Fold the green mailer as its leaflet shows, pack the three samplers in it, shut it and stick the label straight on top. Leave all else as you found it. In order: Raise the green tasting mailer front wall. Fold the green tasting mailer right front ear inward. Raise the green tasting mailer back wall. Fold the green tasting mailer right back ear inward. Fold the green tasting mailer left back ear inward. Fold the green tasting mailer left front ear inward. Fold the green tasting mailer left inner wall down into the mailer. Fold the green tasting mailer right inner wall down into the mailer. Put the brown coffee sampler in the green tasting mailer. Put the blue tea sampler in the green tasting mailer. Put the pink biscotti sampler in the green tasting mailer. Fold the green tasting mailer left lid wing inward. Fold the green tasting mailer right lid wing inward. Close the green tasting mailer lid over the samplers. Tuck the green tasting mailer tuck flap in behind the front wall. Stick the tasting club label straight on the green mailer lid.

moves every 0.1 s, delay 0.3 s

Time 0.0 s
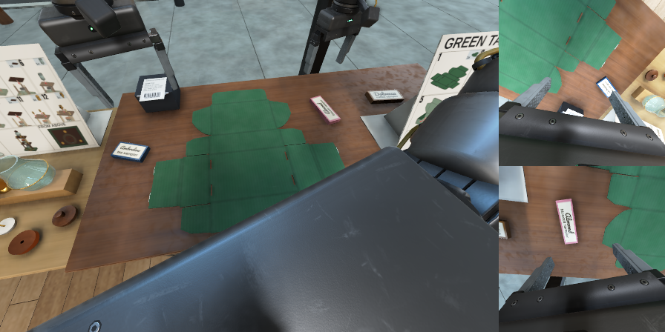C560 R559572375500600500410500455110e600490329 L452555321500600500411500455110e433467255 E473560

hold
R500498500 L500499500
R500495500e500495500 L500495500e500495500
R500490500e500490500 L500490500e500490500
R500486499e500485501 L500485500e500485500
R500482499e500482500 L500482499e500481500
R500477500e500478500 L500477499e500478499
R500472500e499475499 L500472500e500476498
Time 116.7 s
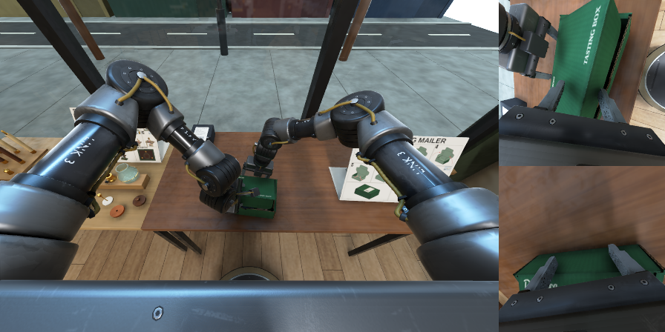C552 R509665359480598503597521487096e567561331 L496647328524585547488551415063e446546331 E500552

L500510492474500503500e480501500
L500511494475500502500e486504500
L500511496477501502500
L500511497482500502500
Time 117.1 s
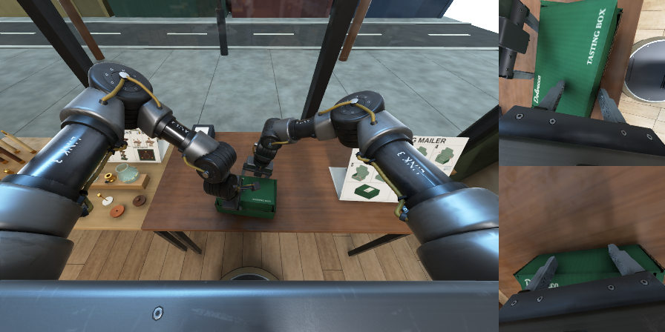C552 R509665359480598503597521487096e567561331 L495651326520595523488526404063e438547332 E500552

L500509499489500501500
L500506499495500500500
L500502500498500500500
hold
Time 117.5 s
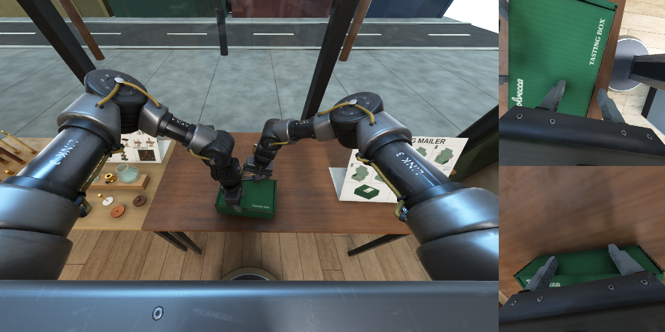C552 R509665359480598503597521487096e567562331 L495655324517598497487500401061e434550332 E500552

hold
R501483507 L498483502499499500500
R502465511500501500491 L494466507498496497496
R506453505500504498500 L484467518495487489500
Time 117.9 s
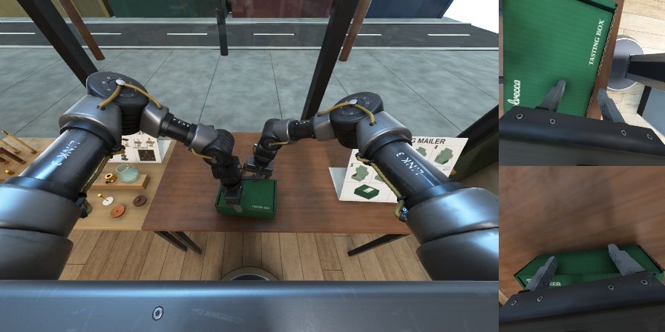C552 R509665359480598503597521487096e567562331 L495656324517598493487495401060e434551332 E500552

R512455489498508496464 L474484528492477481500
R521463474497515493500 L466498536490471477500
R529473464496522490460 L464502539489470476494
R536478457495526488500 L464502540489470476500
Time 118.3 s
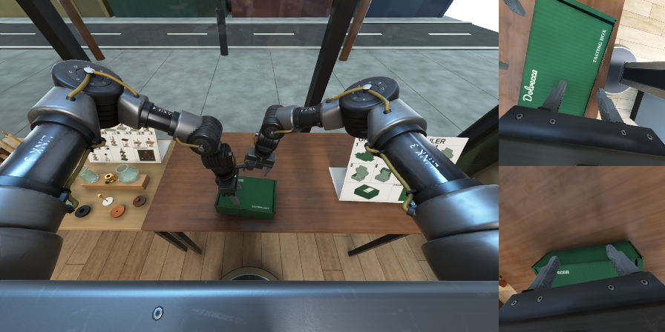C552 R510652361481598503597519484081e568554331 L491646329527596491498491400056e424546331 E500552

R537480457495526488500e512481497 L465501540490469476500
R524487472497517492500e506487498 L466501539490469476500
R510495488e500495499 L465503539490469476495
Re499499500 L464503540490470476500
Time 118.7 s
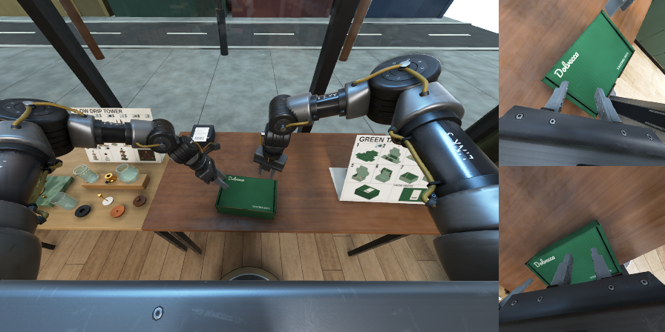C552 R522640346495600502589505455034e577543330 L478647344559580495532471410050e393558320 E500552

L464503541489469475500
L466502540490470475500
L466502539490470476494
L466502539490469476500
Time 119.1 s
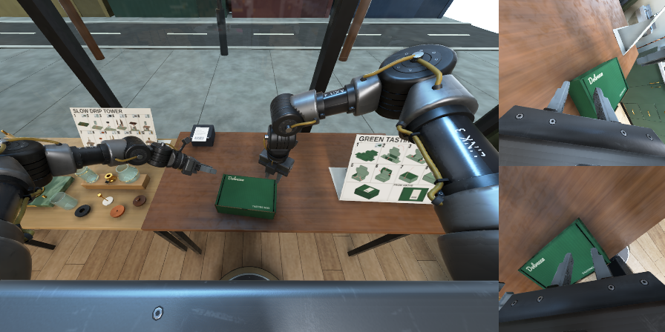C552 R527638341500600500584500446034e580540329 L463647361580558516552445435045e377572306 E500552

L466502539490469476500
R500501500 L466503540490469476500
L466502541489469476495
L468501540489469476500e512530491
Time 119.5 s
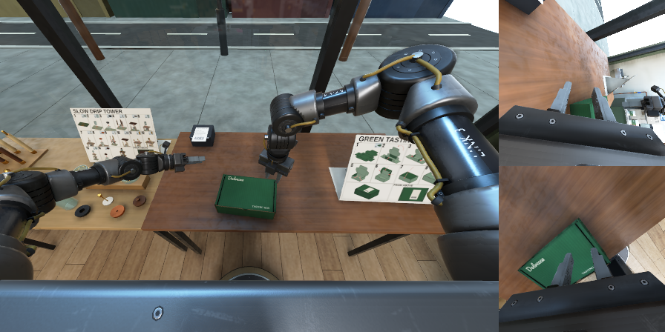C552 R526638341500600500584500446034e579540330 L450648375584537540552423463039e372586296 E500552

L467501540490469475500e516529494
L467502540490468475500
L469502537490471477500
L481502524493480485500
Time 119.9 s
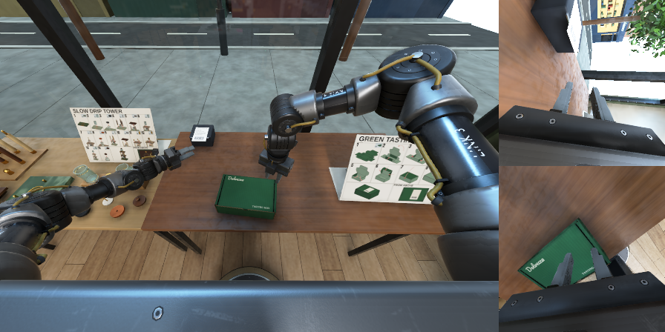C552 R526638341500600500584500446034e579540330 L436649391570520569532406494034e375599290 E500552

hold
L502500502
hold
L501500500500500499500
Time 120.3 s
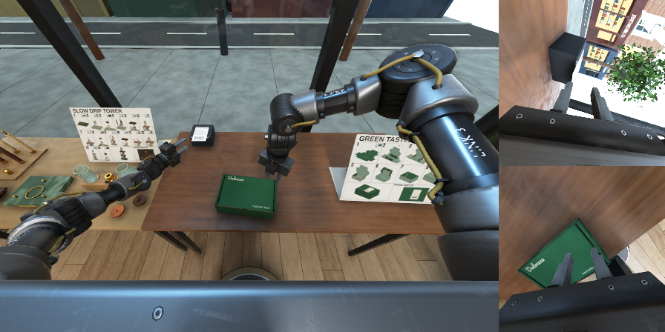C552 R526638341500600500584500446034e579540329 L423649404544513589501401514034e381607289 E500552

L501500500
hold
L504504507
L510515519
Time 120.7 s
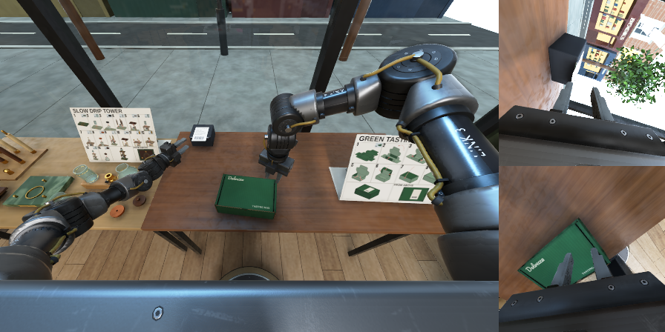C552 R526638341500600500584500446034e579540330 L424649405544512589500401514034e382608289 E500552

L514519527
L513514525
L510506521
L509503518
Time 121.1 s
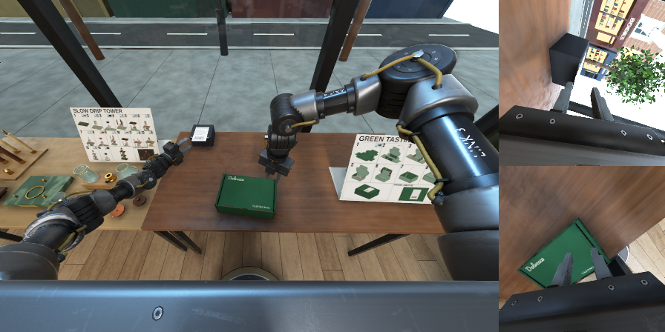C552 R527638341500600500584500446034e579540330 L426653410544512589500401514034e387609292 E500552

L507502514
L504501508
hold
hold
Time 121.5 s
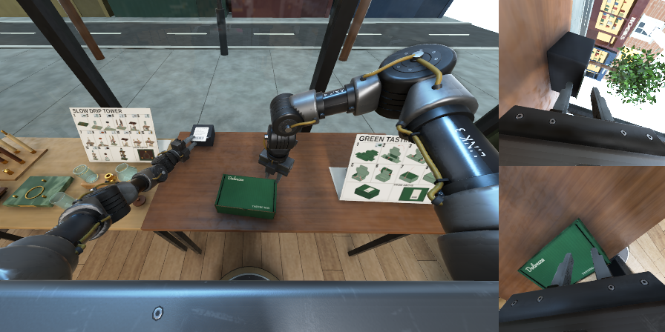C552 R526638341500600500584500446034e579540330 L430656418544512589500401514034e401611301 E500552

L499500499500500501466
hold
L500500500
hold
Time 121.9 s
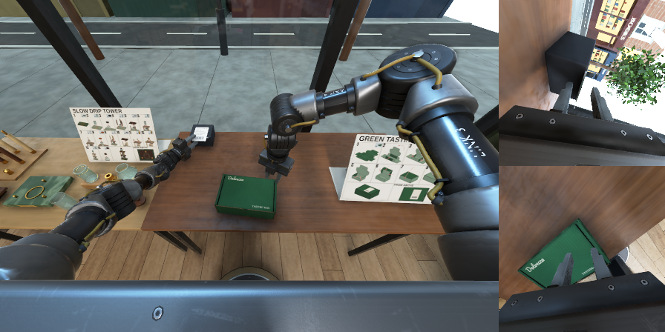C552 R526638341500600500584500446034e579540329 L431656419544512589500401514034e404611303 E500552

hold
hold
hold
hold
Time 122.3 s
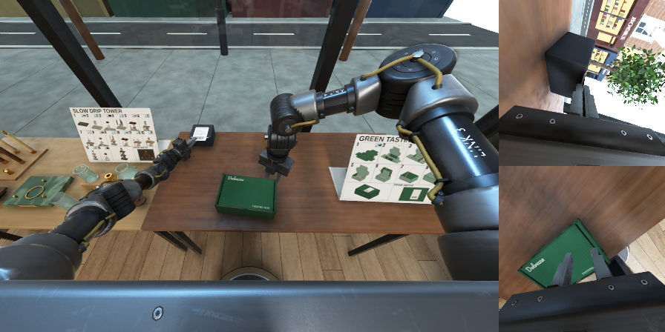C552 R526638341500600500584500446034e579540330 L431656419544512589501401513000e404611303 E500552

L500498500
L500492500
L499478498
L498462494
L496461492
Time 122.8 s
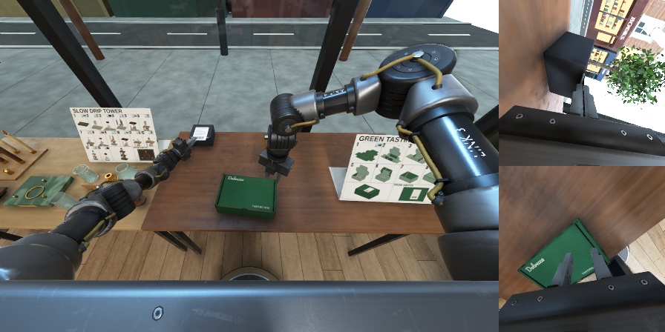C552 R526638341500600500584500446034e579540330 L431656419544512589500401513000e404611303 E500552

L498477494
hold
L501501501
hold
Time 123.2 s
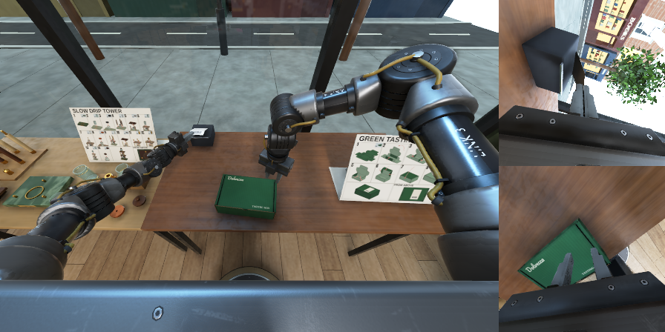C552 R526638341500600500584500446034e579540330 L430643418543513589501401514000e391606299 E500552

hold
hold
L499499499
L499499500
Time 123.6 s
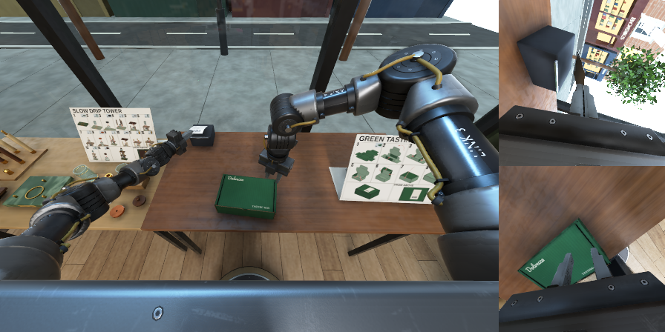C552 R526638341500600500584500446034e579540329 L430642417544513589501401514000e389605298 E500552

hold
hold
hold
L516497481
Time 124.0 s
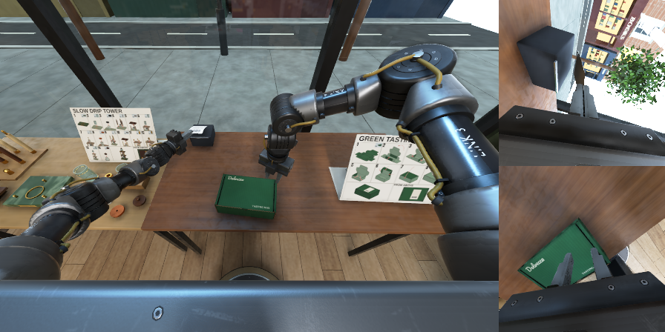C552 R526638341500600500584500446034e579540330 L430642417544513589501401514000e389605299 E500552

L532495462499501500500
L542494450499502500500e475502475
L540492451499502499500
L542494451499502499500
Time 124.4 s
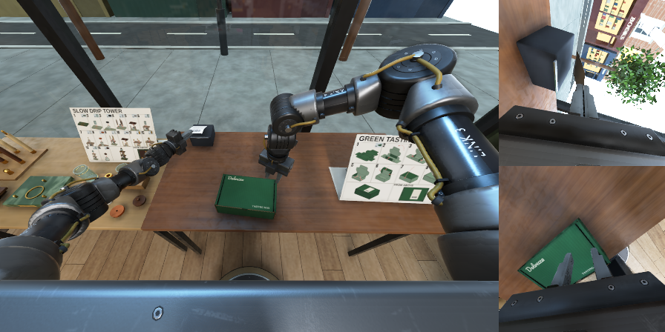C552 R526638341500600500584500446034e579540329 L432641415544513589501401514000e388605297 E500552

L541494452499502500500
L541494451499503500500
L541493451
L540493452500502500500
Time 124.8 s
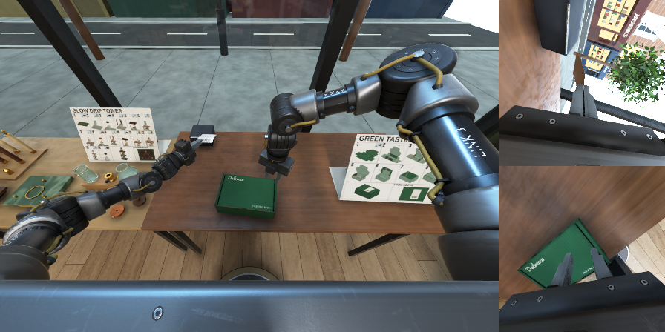C552 R526637341500600500584500446034e579539330 L448639396546514588501401516000e380606288 E500552

L542494452499502500500e508514490
L542494452499502500500
L541494452499502499500
L540494450499502500500
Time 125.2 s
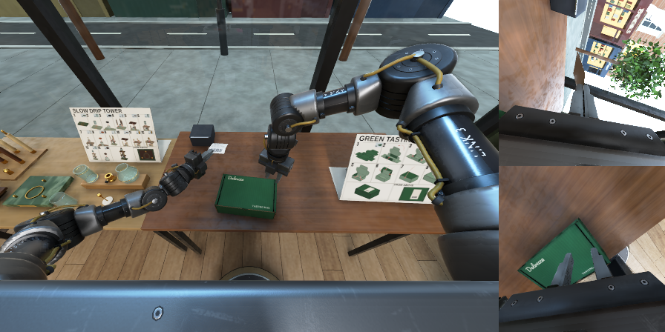C552 R526637341500600500584500446034e579539330 L462637378548516586501401517000e379611282 E500552

L538494450499502500500
L537497449499502500500
L535502450500502499500e530531475
L536510451500502499500
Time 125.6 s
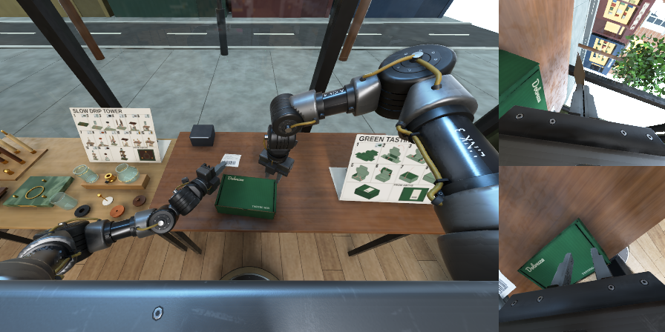C552 R526638341500600500584500446034e579540329 L480634356550517585502402519000e385620277 E500552

L534516457499502500500
L524513472
hold
hold
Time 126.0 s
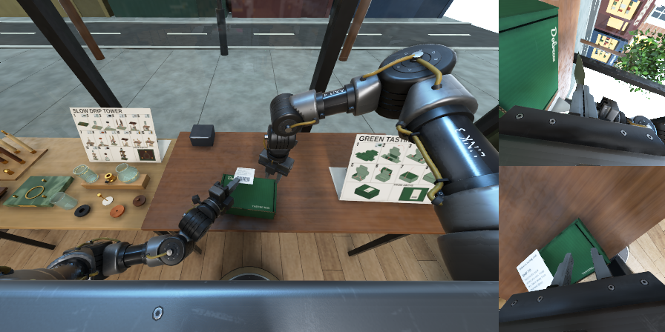C552 R526638341500600500584500446034e579540330 L495635336553518583502402520000e397632267 E500552

hold
hold
hold
hold
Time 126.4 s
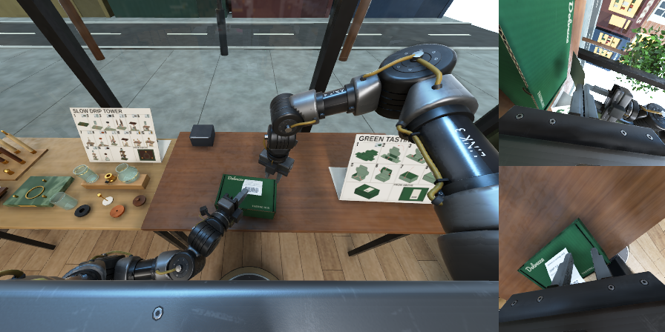C552 R526638341500600500584500446034e579540330 L501638328554519582503402521000e403637261 E500552

L501500500
hold
hold
hold
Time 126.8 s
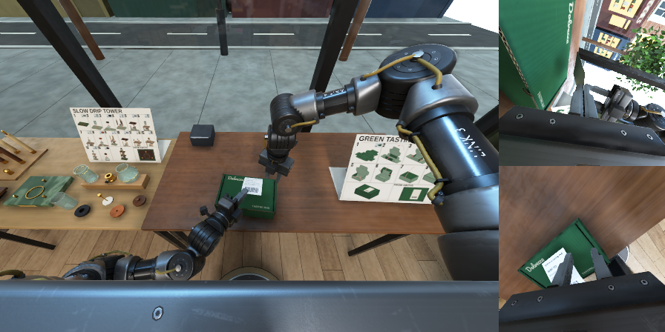C552 R526638341500600500584500446034e579540330 L501638328554519582503402521000e402637261 E500552

R481507506501500500500 L499517497
R462515512502500500500 L498532496
R452523514502500499500 L497535496
R458525513502501499500 L497523498
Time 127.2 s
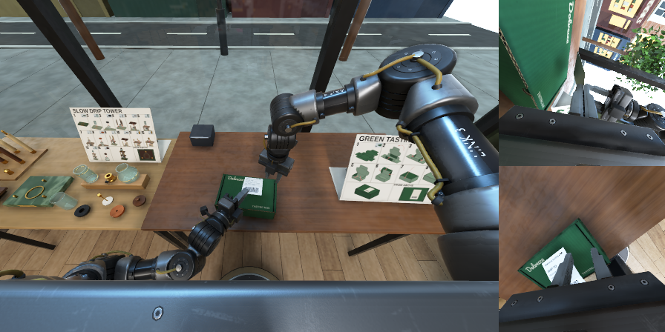C552 R526638341500600500584500446034e579540330 L501638328554519582503402521000e403637261 E500552

R475529508 L500512498
R490532503 L502505499
R500527501
R501518500e496510500
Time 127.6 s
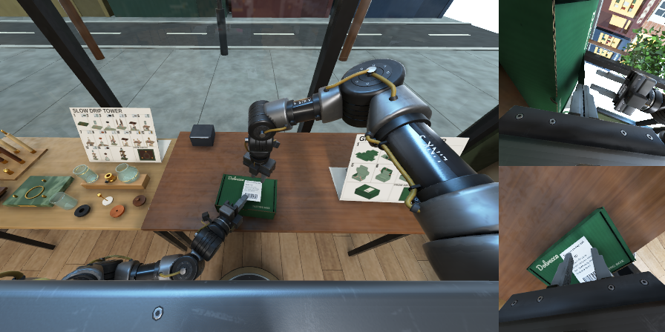C552 R511645346501600502584500446034e563547330 L501650327554519582502402521000e403637258 E500552

R500509500
R499504500501500500500 L499499499501500500510
L499499499501500500509
L499498498
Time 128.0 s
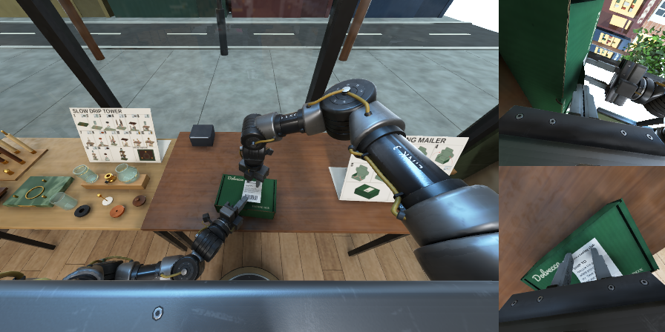C552 R508656347501600503584501445034e557554330 L500651327554519582503402521000e402637258 E500552

L494496491
L489494482
L488495473e488498482
R500504500 L493498469499500501491
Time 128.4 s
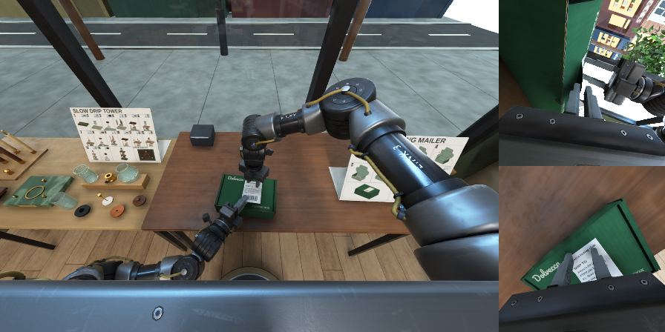C552 R508656347501600503584501445034e557554331 L500650327554518582503402520010e402637258 E500552

L502510472494500504500
L509523480489500507500
L513532492485500509500
L512533502484500509500
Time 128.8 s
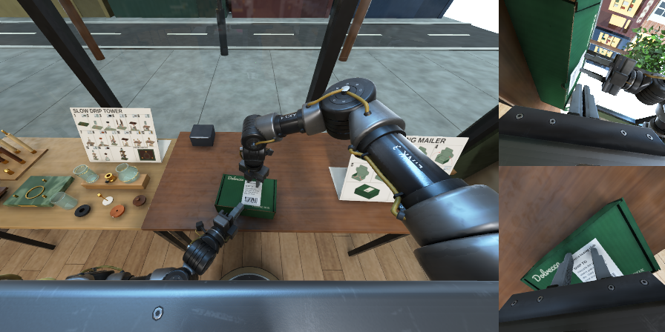C552 R508656347501600503584501445034e558554331 L497649317554519582503402520000e398637251 E500552

L508522510489500506500
R500504498 L504509513
R499504489 L502502509499500501500
R497505477
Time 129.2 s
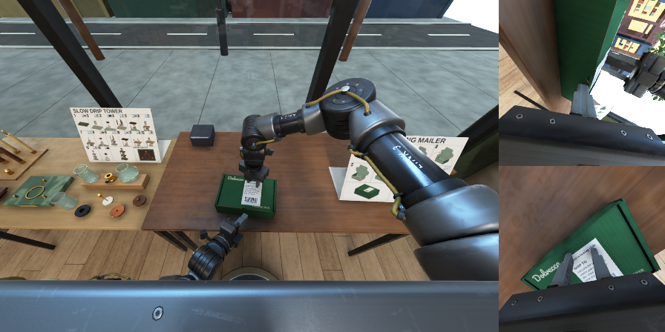C552 R508656347501600503584501445034e557554331 L501660312551539577514408538000e404640249 E500552

R496505470
R495505466
R495505469
R495505469
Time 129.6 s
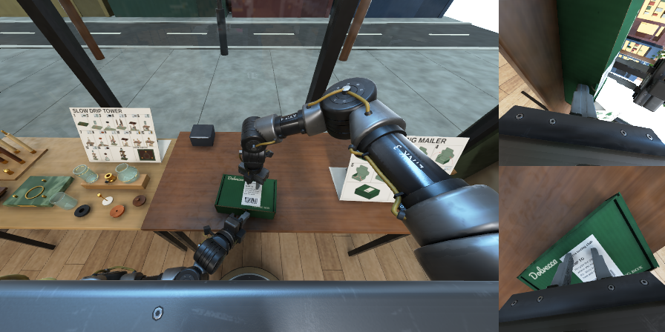C552 R508656344501600504584501445033e558554330 L502662315549544575516410541000e406640251 E500552

R495505468 L500500502
R496505470
R497505478
hold
